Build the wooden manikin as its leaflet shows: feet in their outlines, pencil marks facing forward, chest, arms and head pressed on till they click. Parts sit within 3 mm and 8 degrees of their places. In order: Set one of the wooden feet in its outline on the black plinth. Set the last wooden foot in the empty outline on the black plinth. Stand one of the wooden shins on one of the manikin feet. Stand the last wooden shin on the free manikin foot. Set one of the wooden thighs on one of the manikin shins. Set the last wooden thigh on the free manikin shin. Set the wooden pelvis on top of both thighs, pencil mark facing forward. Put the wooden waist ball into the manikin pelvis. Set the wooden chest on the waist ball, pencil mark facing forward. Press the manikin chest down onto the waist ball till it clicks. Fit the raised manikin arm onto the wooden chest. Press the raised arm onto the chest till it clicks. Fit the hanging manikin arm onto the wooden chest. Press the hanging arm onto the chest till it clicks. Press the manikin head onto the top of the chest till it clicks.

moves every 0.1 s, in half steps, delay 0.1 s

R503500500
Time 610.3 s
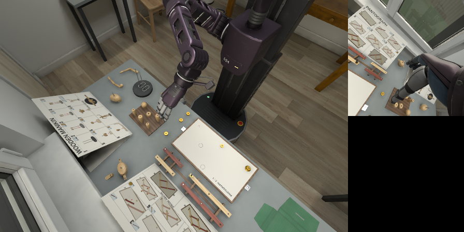C563 R499637326500600500426500432080t513490603i518589604m503590605r489590602l476588586e503587409

B501499503
B504495512
B508490525
B512485538
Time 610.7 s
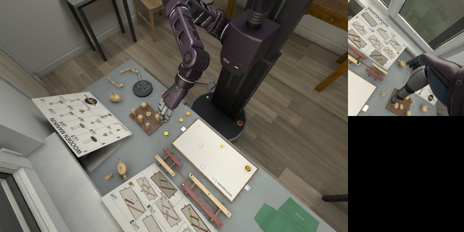C563 R500637323500600500429500430080t513490603i518589604m503590605r489590602l476588586e501587406

R497500500 B516481550
B519478560
B521475567
B524472573
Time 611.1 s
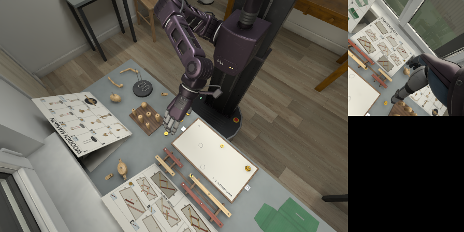C563 R505637313500600500439500421080t513490603i518589604m503590605r489590602l476588586e496587397

B525471577
B526471579
B526471580
B525471577
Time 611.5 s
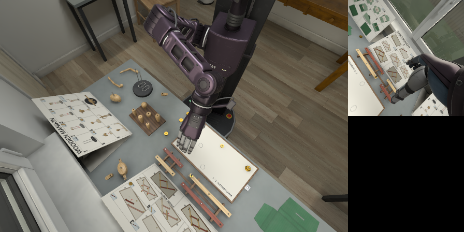C563 R519637295500600500461500408080t513490603i518589604m503590605r489590602l476588586e488587372

B523473571
B521476565
B518479556
B514483546
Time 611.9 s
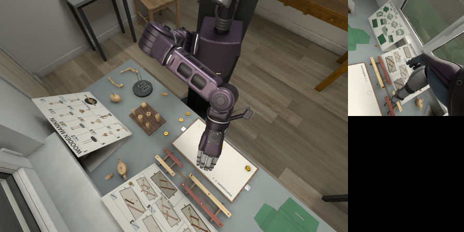C563 R530637286500600500478500403080t513490603i518589604m503590605r489590602l476588586e487587358

B510487533
B506492520
hold
hold
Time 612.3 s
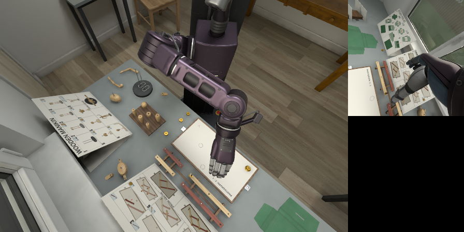C563 R537637282500600500486500401080t513490603i518589604m503590605r489590602l476588586e487587349

hold
hold
hold
hold
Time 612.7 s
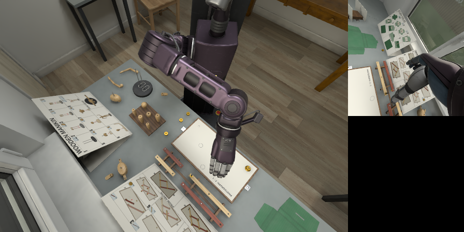C563 R537637282500600500486500401080t513490603i518589604m503590605r489590602l476588586e487587348

Ri499500500m500493500r500498500
Ri497500500m500474495r500479500l501492504
Ri496500500m501455478r501454487l503466504
Ri496500500m502457461r502450465l506448486
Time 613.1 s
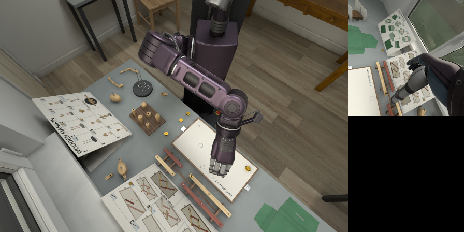C563 R537637282500600500486500401078t513490603i516589604m503571603r489576603l477583588e487587348

Rm501475464r502468455l505457464
Rm500492480r501490469l503479463
Rm500499493r501499487l501497479
Rr500500496
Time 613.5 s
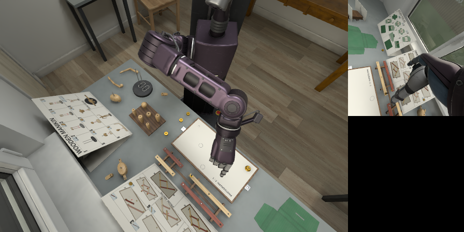C563 R537637282500600500486500401060t513489603i513589604m505537564r491534558l482532555e487587348

hold
R505500503500500497500l500500498
R508502506504502489500
R512506508508506478500e487504500
R517510512513510466500l500500499e483506501
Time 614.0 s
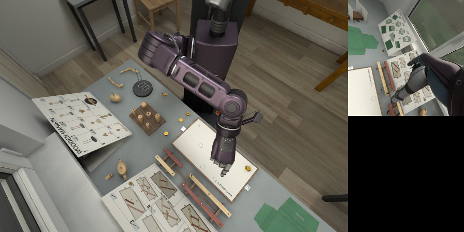C563 R537637282503600501486502401061t513489603i513589604m505537563r492534556l482532551e486587348

R524508514519514454500e477508501
R530504517524520441500e469512500
R533494515527526432500e463516499
R533484512532532422500e457520501
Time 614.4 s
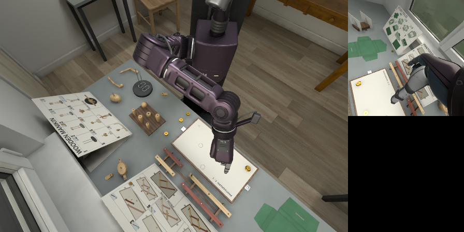C563 R542638285533594511479519404061t513489603i513589604m505537563r492534556l482532550e482589348

R532468505536538411500e453524502
R522450495541544405500e448526506
R508434481546552395500e444528507
R487422465551560391500e442532511
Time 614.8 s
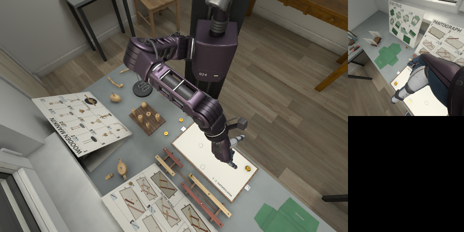C563 R550632286582556515478554419061t513489603i513589604m505537563r492534556l482532550e473593349

R459418446555568388500e439536514
R426418431559574382500e437538518
R387428419564578379500e437540521
R352450414566580379500e438542525
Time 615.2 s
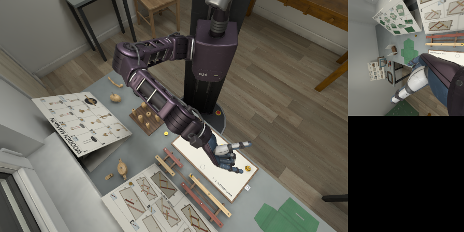C563 R543613275596484479504587451061t513489603i513589604m505537563r492534556l482532550e462599352

R325480415570582381500e440542531
R301512427573584381500
R284544447572586382500
R268570472569588385500e443536547
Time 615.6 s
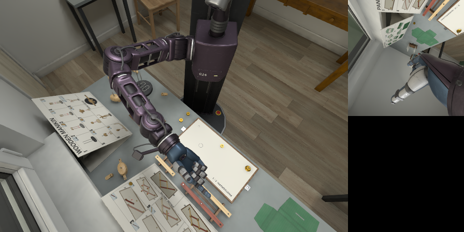C563 R508607256536450421557579476061t513489603i513589604m505537563r492534556l482532550e450607357

R262588506565590390500e443534554
R269600539561588394500
R285606569556586398500
R315608589551582401500
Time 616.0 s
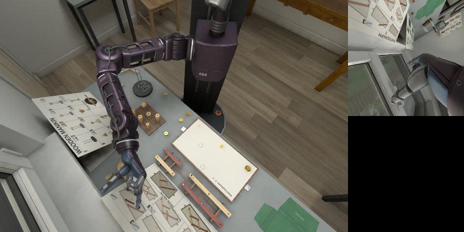C563 R459625255457495410583536458061t513489603i513589604m505537563r492534556l482532550e439614367

R352606603548576407500e463520566
R388600607543568416500e470520561
R423588602537558426500e476520553
R448576594532548432500e480520548
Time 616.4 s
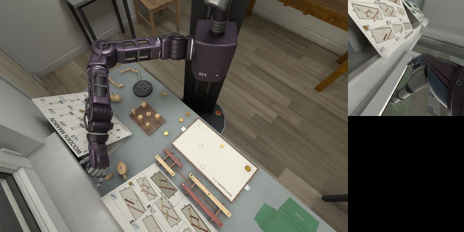C563 R425651278437563454561504421061t513489603i513589604m505537563r492534556l482532550e430620383

R466560582527540442500
R480548568522532454500
R491534549516522466500
R498520533511514478500
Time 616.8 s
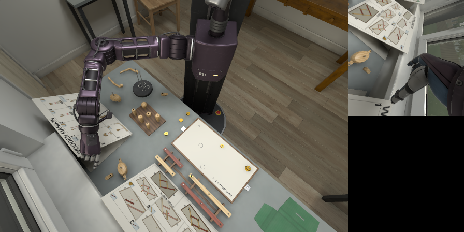C563 R419663293456587479541499409061t513489603i513589604m505537563r492534556l482532550e428623389

R500508516
R502502506503502497500
hold
hold
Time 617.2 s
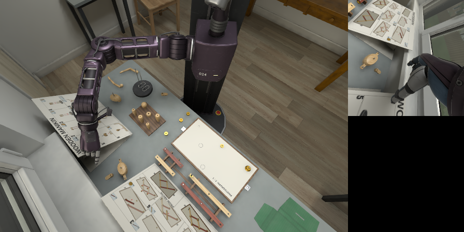C563 R419666297464592486535500406061t513489603i513589604m505537563r492534556l482532550e427624390

hold
hold
R503498500
R506496501
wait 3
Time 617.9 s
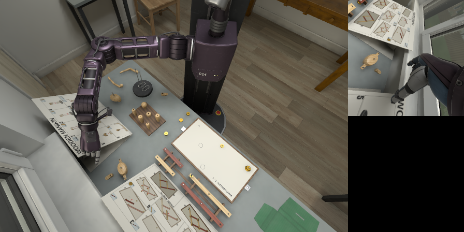C563 R419665297463592486535500406061t513489603i513589604m505537563r492534556l482532550e427624390

R500516484t500505501i500491501
R500534469t500512501i500484501
R499554452t500513501i500485501
R500566446t500512500i500487500e519506441
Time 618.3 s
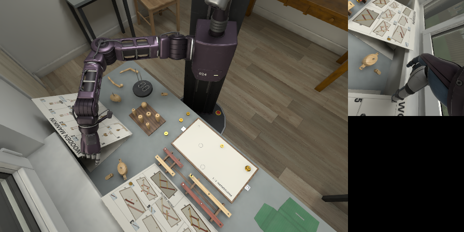C563 R419669294463592487535500406050t513495604i513580605m505537563r492534556l482532550e428624387

R498582450t500512500i500487500
R498594460t500512500i500488500
R500602472t500511500i500495500
R502606480t500506500i500498500
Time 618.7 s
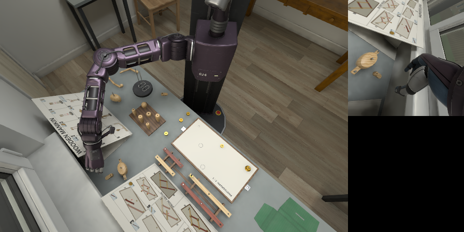C563 R418684285464592487535501406027t513510605i513563605m505537563r492534556l482532550e432627376

R501600486497502500500t500510498i501486497m501500499r500500499l500501499
R501592489t500502500i500497500r500499500
R500576490t501509498i501492498r500500499e519540469
R502558493t500499501i499505501r500500501e515536477
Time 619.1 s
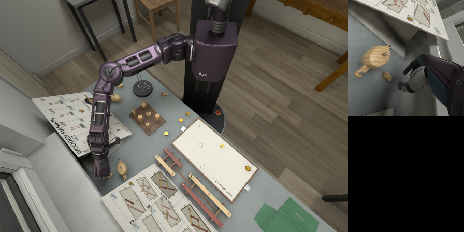C563 R418704281464592487534500406012t513520604i513554604m505537562r492534555l482533550e435637368

R502532496m500500501l500500501e510522487
R503512500
hold
Rr500500499
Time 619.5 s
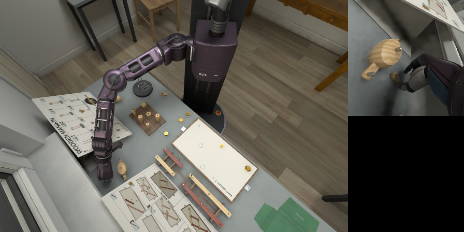C563 R418712280464592486534500406015t513520605i513558605m506537563r492534556l482533550e437642365

hold
R505504503
R508514506501502502500
R509522508
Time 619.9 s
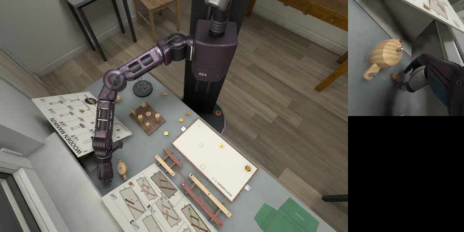C563 R418713280464592486534500406016t513519605i512558605m506537563r492534555l482533550e437642365

R507522505
R503518503500502500500
R501508502
hold
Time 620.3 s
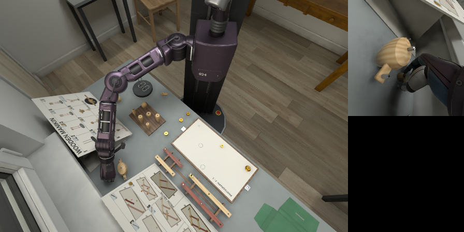C563 R419717281463592487533500406016t513519605i512558605m506537563r492534555l482533550e438643364

hold
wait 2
Rt500506500i500496500
hold
Rt500506500i500496500
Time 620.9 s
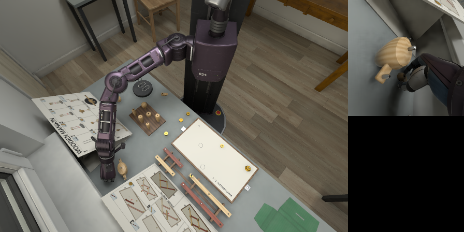C563 R419718281463592487533500406012t513522605i512557605m506537563r492534555l482533550e438644364

Rt500505500i500496500
Rt500505500i501496500
Rt500505500i501495500
Rt500503499i500497499m499500499
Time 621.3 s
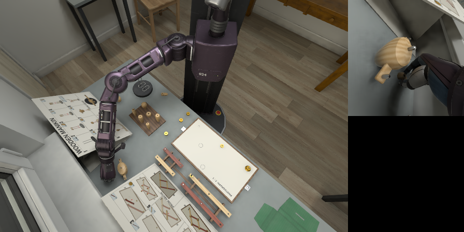C563 R419717281463592487533500406006t513527605i513553606m506537563r492534555l482533550e438644364

Rt501508497i501493497m500500497r500500498l501500498
hold
Rt501509497i501492498m500500497r500500497
Rm500500497l500500498
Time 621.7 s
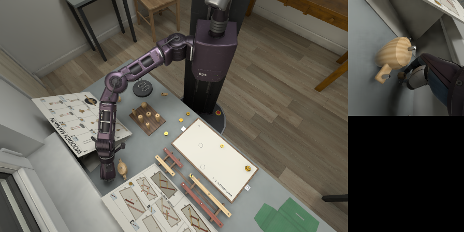C563 R419718281463592487533500406004t513528604i513553605m506537560r492534554l482533549e438644364

Rr500500498
Rm500500497r500500498l500500498
R504494502
R508476501t500507498m500500497r500500498l500500498
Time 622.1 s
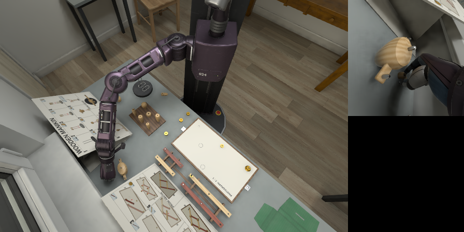C563 R419718281463592487533500406004t513528604i513553605m506537557r492534551l482533547e438644364

R514454499e490474510
R532432498500502500500e487460516
R549418496500504500500r500501499l500501499e485458520
R560408495500504500500
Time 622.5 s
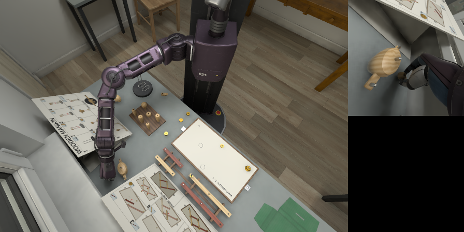C563 R423708280463592488532500405004t513528604i513553605m506537554r492534550l482533545e436639366

R562402493500504500500
R563402492501504502500
R566404493501506502500r500501499
R573410492
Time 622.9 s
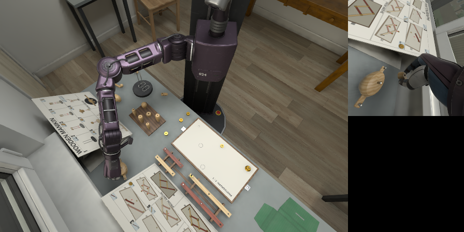C563 R434689278462592489529500404004t513528604i513553605m506537554r492534549l482534544e435630368

R582418490500504500500e515456487
R592434489500504500500e524460473
R604450488500506500500e532460466
R611470487500506500500
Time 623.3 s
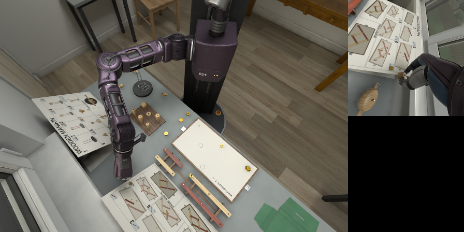C563 R451675276462592490526500403004t513528604i513553605m506537554r492535548l482534544e438621366

R612486486
R614496487500504500500
R615498486500504500500
R615498486500504500500e564488443
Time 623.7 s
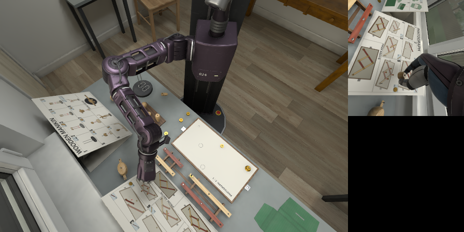C563 R475672273461592491522500403004t513528604i513553605m506537554r492535548l482534544e449617354

R617500485500504500500e571486445
R615504486500504500500e575490447
R614508487500504500500e578498450
R614514487500504500500e583506450
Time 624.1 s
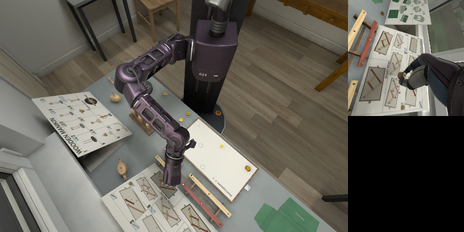C563 R495672270461592492520501402004t513528604i513553605m506537554r492535548l482534544e460615345

R611518487500504500500e589510454
R606522488500504500500
R599524489497504500500
R582520493
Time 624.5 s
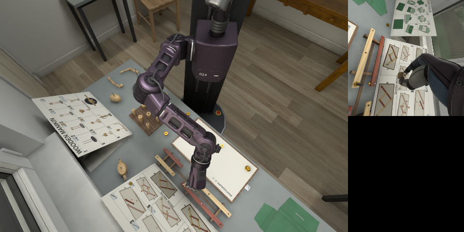C563 R516676268461592494517501401004t513528604i513553605m506537554r492535548l482534544e477617336

R565516494500502500500
R537508498
hold
R501498502497500500500
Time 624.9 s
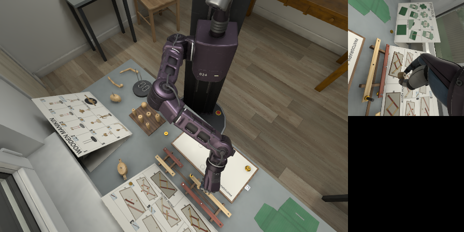C563 R527679266460592495515501401004t513528604i513553605m506537554r492535548l482534544e489620332

hold
hold
hold
B500501499
B499503495
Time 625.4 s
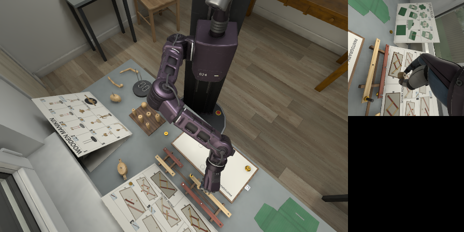C563 R527679266461592494515500401004t513528604i513553605m506537554r492535548l482534544e488620332

B499506488
Ri501491497 B498510482
B497513476
B496517469
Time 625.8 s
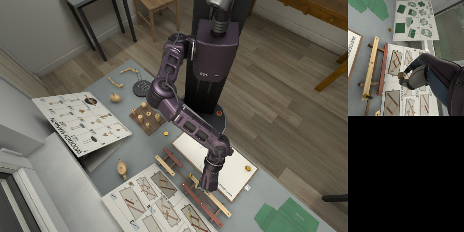C563 R524679267460592495512500401004t513528604i513552605m506537554r492535548l482534544e488620335

B496520463
B496523458
R503500500 B496526452
B495529447
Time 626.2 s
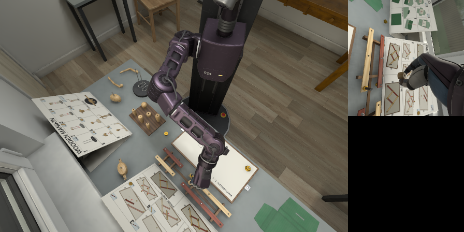C563 R517679270460592499502500400004t513528604i513552605m506537554r492535548l482534544e488620341

B494531442
B494533438
B494536433
B494539428
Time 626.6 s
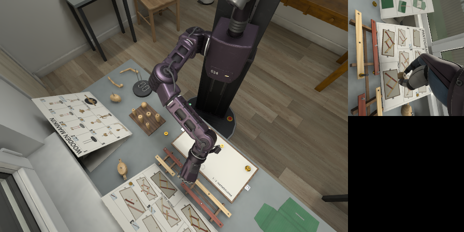C563 R505679278461592506483500401004t513528604i513552605m506537554r492535548l482534544e489620354

B494541425
B493542423
B493544419
B493545417
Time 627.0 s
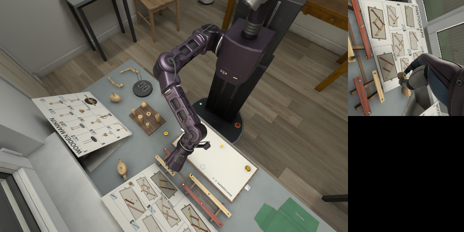C563 R492679290463592515462500408004t513528604i513552605m506537554r492535548l482534544e494620368

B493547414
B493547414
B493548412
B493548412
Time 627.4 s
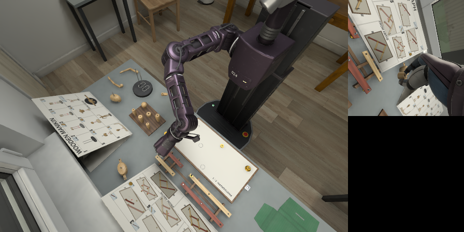C563 R483679304467592523443500418004t513528604i513552605m506537554r492535548l482534544e501620378

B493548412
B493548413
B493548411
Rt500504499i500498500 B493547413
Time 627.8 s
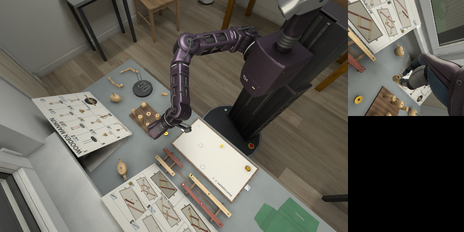C563 R476679323474592530424500435000t513532603i514547604m506537554r492535548l482534544e512620390

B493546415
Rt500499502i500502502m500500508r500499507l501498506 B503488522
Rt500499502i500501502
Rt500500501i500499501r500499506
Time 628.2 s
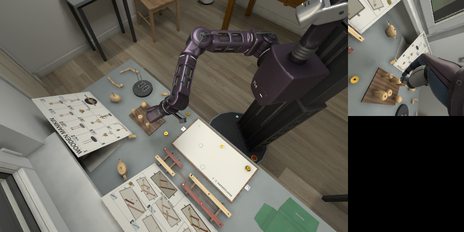C563 R475679336480591536412500452000t513534603i514546604m506537556r492535550l482534545e523620398

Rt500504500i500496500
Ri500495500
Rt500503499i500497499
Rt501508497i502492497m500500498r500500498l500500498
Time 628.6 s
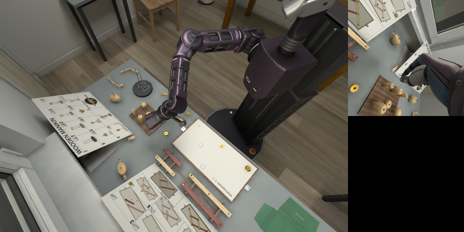C563 R473680330477592533418500442000t513535605i514545606m506537562r492534555l482532550e516620393

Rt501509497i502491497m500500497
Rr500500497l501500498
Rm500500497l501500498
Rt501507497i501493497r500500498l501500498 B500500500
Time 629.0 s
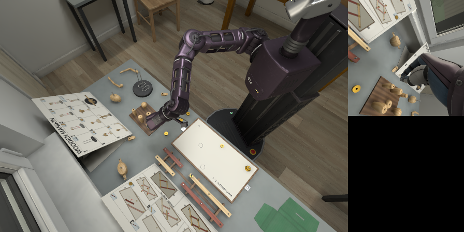C563 R474679330477592533418500443000t513536604i515544606m506537560r492534553l482532548e516620393

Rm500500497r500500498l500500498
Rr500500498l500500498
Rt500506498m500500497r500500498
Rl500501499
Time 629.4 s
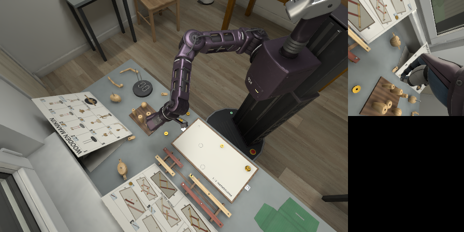C563 R474679330477592533418500443000t513536604i515544605m506537556r492534551l483532546e516620393

Rt500503499i500497499r499501499 B502501499
Rm500500501l500501500 B507509495
Rr500501500 B516522487
Rt500503498m500500502r500501501 B525534480
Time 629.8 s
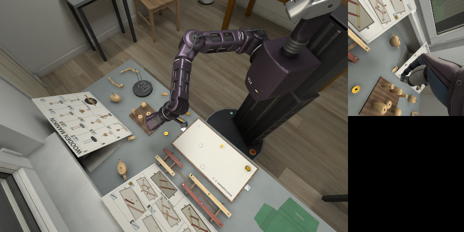C563 R473679329477592532417499444000t512535604i515544605m506537555r491534549l482534545e515620390

Ri500497499l500500501 B532541475
Rr500500501 B532541475
B528535478
B519525485
